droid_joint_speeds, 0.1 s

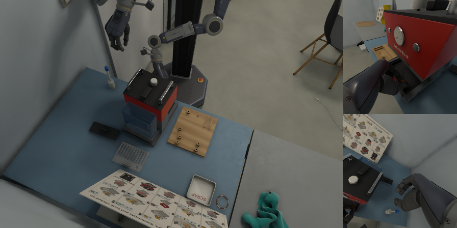R joints 35 64 -61 101 30 -105 58, 543 -190 383, 0 0 -100, 94 -35 0, 15, tips 15 31 125, 23 61 126, 6 61 125, -10 40 66, -21 39 59. L joints -25 33 -52 50 -25 -77 151, 519 -75 81, 51 -29 -81, -50 -87 0, 0, tips 16 -38 124, 17 -57 125, 6 -45 63, -10 -43 56, -22 -41 51. Torso joints 728. Base. Camera 1184 125 1068, -48 -7 -88, -21 98 4

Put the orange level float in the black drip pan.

[0.00, 0.00, 0.00, 0.00, 0.00, 0.00, 0.00, 0.84, 0.000, 0.000, 0.000, 0.000, 0.000, 0.000, 0.000, 0.000, 0.000, 0.000, 0.000, 0.000, 0.000, 0.000, 0.000, -0.08, 0.09, 0.03, -0.25, 0.04, 0.14, 0.06, 1.00, 0.000, 0.000, 0.000, 0.000, 0.000, 0.000, 0.000, 0.000, 0.000, 0.000, 0.000, 0.000, 0.000, 0.000, 0.000, 0.000, 0.000, 0.000, 0.00]
